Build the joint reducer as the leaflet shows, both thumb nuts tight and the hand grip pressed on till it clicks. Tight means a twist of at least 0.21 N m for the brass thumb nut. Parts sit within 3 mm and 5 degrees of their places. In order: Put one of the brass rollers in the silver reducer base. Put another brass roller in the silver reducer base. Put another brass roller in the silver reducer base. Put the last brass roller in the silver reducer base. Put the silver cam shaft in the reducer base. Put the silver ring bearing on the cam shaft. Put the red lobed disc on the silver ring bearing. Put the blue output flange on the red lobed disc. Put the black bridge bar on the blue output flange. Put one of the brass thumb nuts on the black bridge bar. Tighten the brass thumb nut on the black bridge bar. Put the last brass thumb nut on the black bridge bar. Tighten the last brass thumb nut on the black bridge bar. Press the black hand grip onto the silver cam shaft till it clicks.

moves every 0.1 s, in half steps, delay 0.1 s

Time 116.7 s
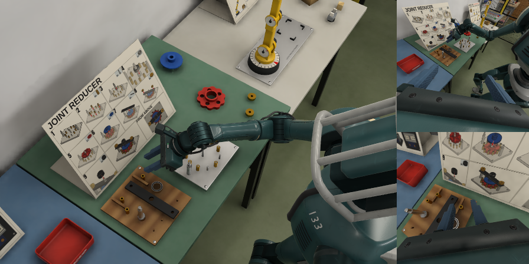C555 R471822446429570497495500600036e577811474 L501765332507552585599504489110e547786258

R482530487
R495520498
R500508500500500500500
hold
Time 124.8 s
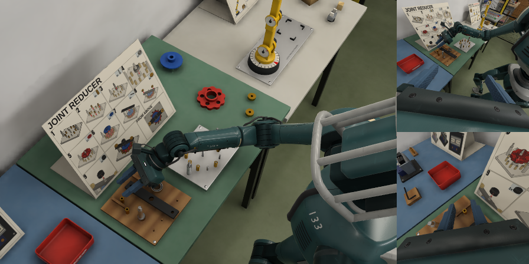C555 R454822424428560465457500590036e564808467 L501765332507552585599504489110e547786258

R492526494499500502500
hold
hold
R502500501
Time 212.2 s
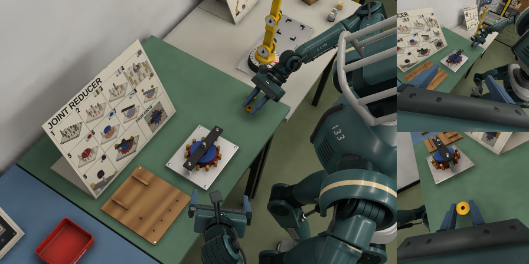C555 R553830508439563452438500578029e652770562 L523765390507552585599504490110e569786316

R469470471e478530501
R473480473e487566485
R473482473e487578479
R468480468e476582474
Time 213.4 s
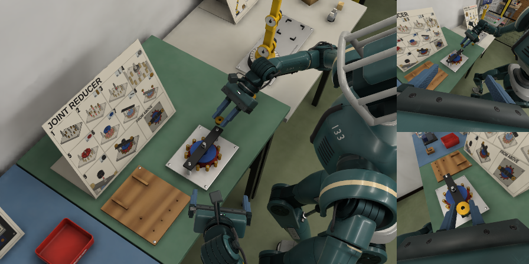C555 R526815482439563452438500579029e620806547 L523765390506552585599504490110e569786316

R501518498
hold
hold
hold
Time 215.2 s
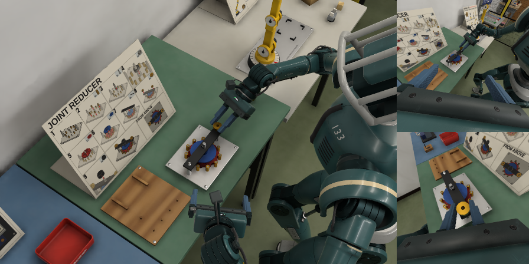C555 R526821482439563452438500579029e621808546 L523765390507552585599504490110e569786316

hold
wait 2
R500502500
R500504500
R500506500
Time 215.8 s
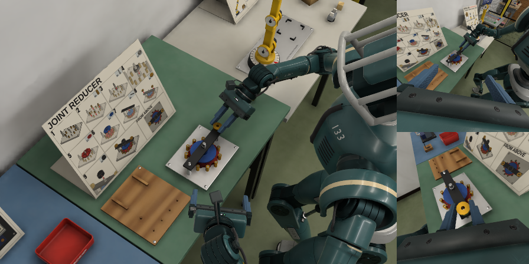C555 R526821482439563452438500579029e621808545 L523765390507552585599504490110e569786316

R500508500
hold
R500500500
hold
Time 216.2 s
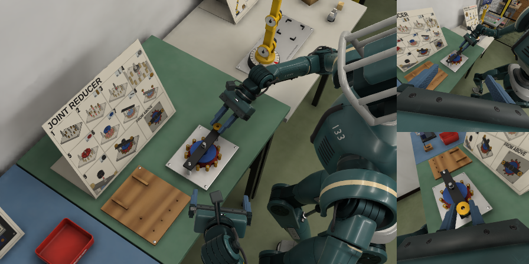C555 R526822481439563452438500579029e621808545 L523765390506552585599504490110e569786316

hold
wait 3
R500500500500500500515
R500500500500500500513
hold
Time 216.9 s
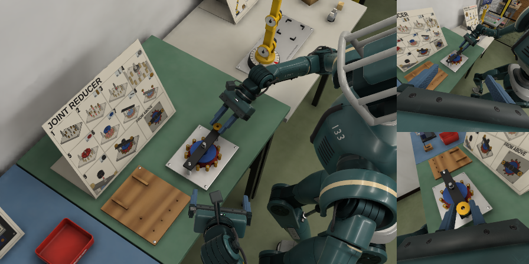C555 R526822481439563452438500579036e621808545 L523765390507552585599504490110e569786316

hold
R500500500501500498500
R498500499510500487500
R500502500523498473500
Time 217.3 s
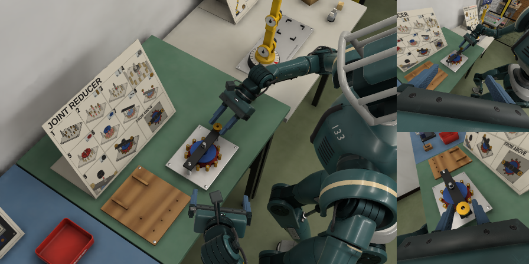C555 R526822482440565453438500579042e621808545 L523765390506552585599504490110e569786316

R502502501528498466500
R502502501529500465500
R501502503530500463500
R503502503530500463500
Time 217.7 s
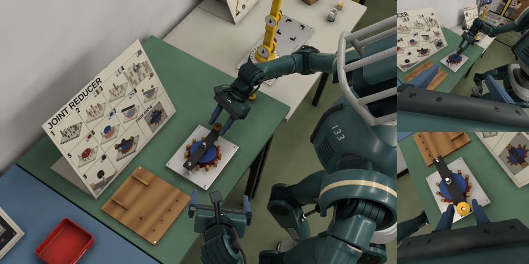C555 R526822482459585468438500578042e605806543 L523765390506552585599504490110e569786316

R503504503531500464500
R504506502531500464500e421460476
R505508504530500463500e424446484
R504508506529496465500e430440484
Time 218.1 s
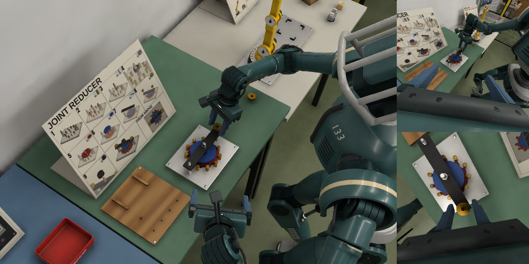C555 R527823482486598489438500579042e586799537 L523765390506552585599504490110e569786316

R503504503520460478500e447422505
R502500501508418492500e471416526
R501500503501396498500
R500500500498390499500
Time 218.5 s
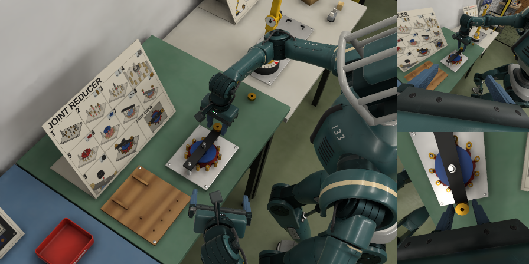C555 R527824483500600501412500547042e575783538 L523765390506552585599504490110e569786316

R500502500498390499500
R500500500498390499500
R500500500498388499500
R500500500498388499500
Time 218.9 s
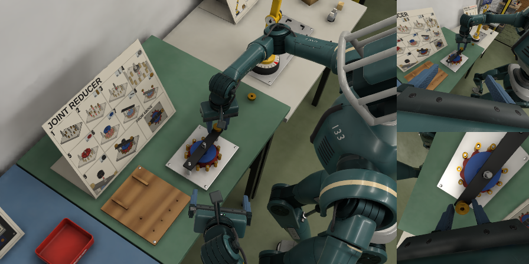C555 R527824483500600500406500466042e574778540 L523765390507552585599504490110e569786316

R500500500500390500500
R500500500500390500500
R500500500498388499500
R500498500498390499500
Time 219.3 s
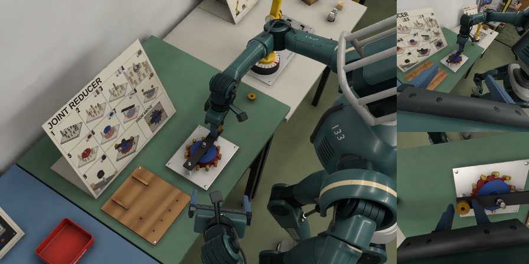C555 R527824483500600500464500407042e574775541 L523765390507552585599504490110e569786316

R500500500501390498500
R500500500501392498500
R500500500500426500500
R500500500500472500500
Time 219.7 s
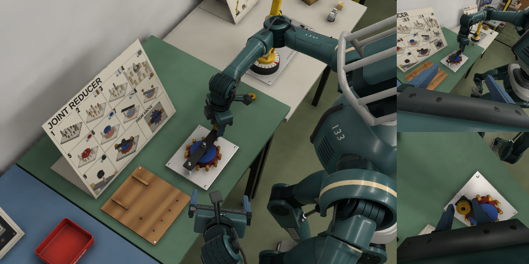C555 R527824483500600500541500409042e573772541 L523765390507552585599504490110e569786316

hold
R500500500500500500500
hold
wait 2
R500500500500508500482
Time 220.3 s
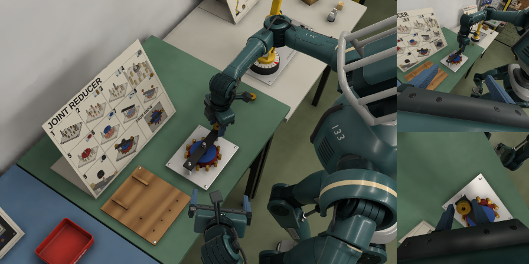C555 R527824483500600500547500412042e573771542 L523765390507552585599504490110e569786316

R501500498500548500500
R501500498500590500500
R500500500500608500500
R499500502502610501500
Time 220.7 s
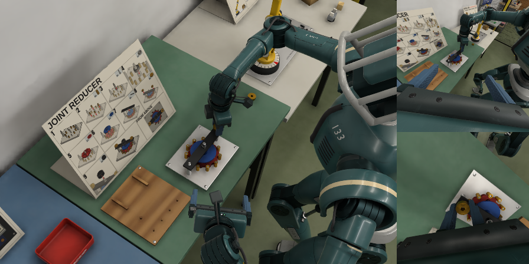C555 R527824482500600500513500401029e573772541 L523765390507552585599504490110e569786316

R500500500502612501500
R500500500501612503495
R500500500501612503500
R500500500500612500500
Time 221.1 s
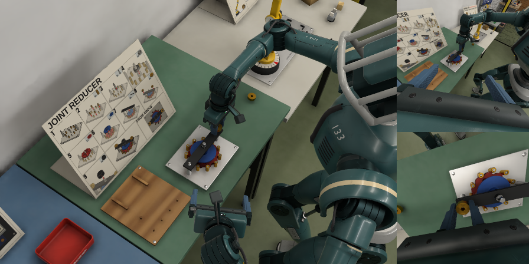C555 R527824482500600500434500425028e574775541 L523765390507552585599504490110e569786316

R500500500500612500500
R498500499502612501500
R498500499502612501500e503522493
R498500499501612503500
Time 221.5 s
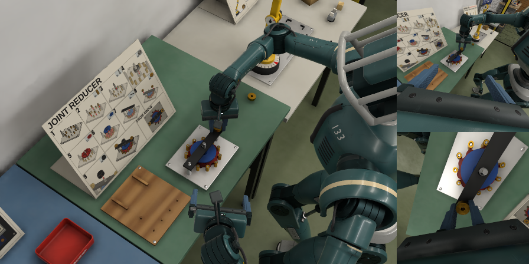C555 R528824483501600500400501500028e574778540 L523765390507552585599504490110e569786316

R498500499501612503500
R498500499501610503500
R498500499501612503500e501498503
R498500499502612501500
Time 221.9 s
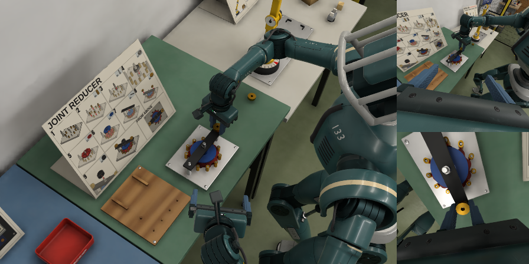C555 R528824483500600500433500575028e575783538 L523765390506552585599504490110e569786316

R498500499502612501500e498498499
R498500499502612501500e499494502
R498498499502612501500
R498498499502612501500e501504498
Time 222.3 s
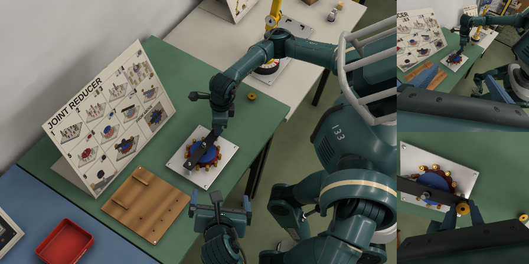C555 R528824482501600500513500599028e575782539 L523765390506552585599504490110e569786316

R497498501502612501500e497490503
R497498501502612501500
R497498501502612501500
R497498501502612501500e498496499
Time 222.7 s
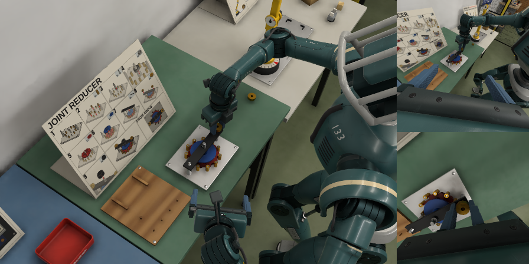C555 R528824482500600499583500556028e575782539 L523765390506552585599504490110e569786316

R497498501502612501500
R498498499502596501514
R497498501502516501510
R500500500500430500500
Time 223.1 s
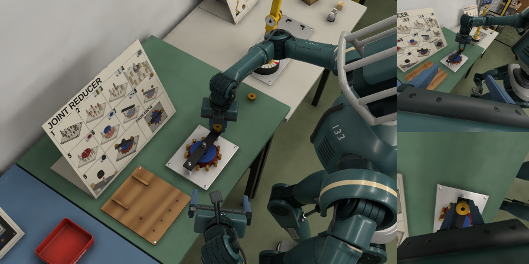C555 R527824482500600499598500479031e576784538 L523765390506552585599504490110e569786316

R502500501501390498500
R502500501501384498500
R500500500498384499500
R499500502498382499500
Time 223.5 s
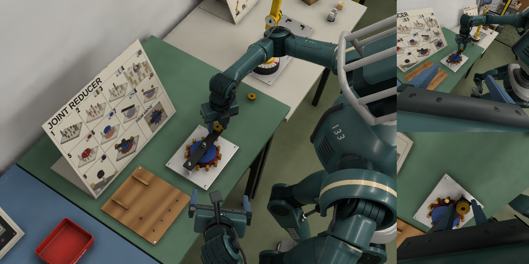C555 R527824482500600500589500545038e575780539 L523765390506552585599504490110e569786316

R500500500500382500500
R500500500500384500500
R500500500498384499500
R500500500498384499500
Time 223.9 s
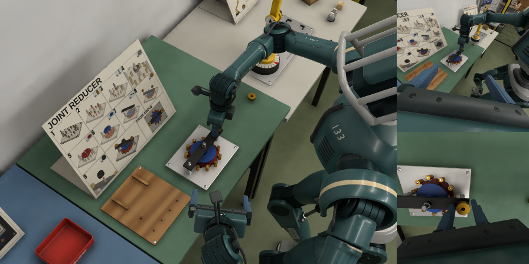C555 R527824482500600500521500598038e574776540 L523765390507552585599504490110e569786316

R500500500498384499500
R500500500500384500500
R500500500500384500500
R500500500499384497500
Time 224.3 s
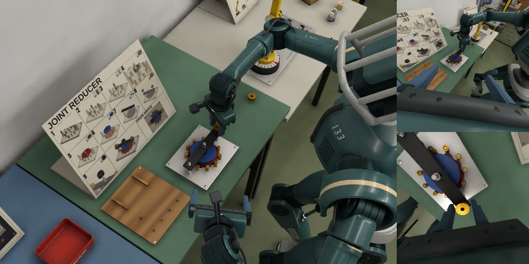C555 R527824482500600500438500578038e573773541 L523765390507552585599504490110e569786316

R499500502499384497500
R500500500498384499500
R500500500500384500500
R500500500500384500500
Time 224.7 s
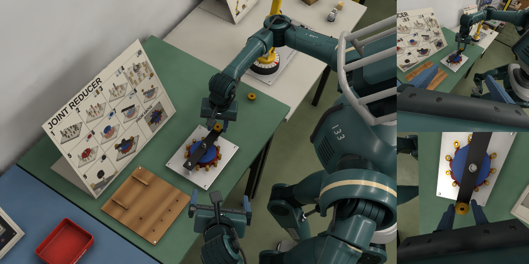C555 R527824482500600500400500501038e573771542 L523765390507552585599504490110e569786316

R500500500498384499500
R502500501498384499500
R500498500500382500500
R500500500501384498500
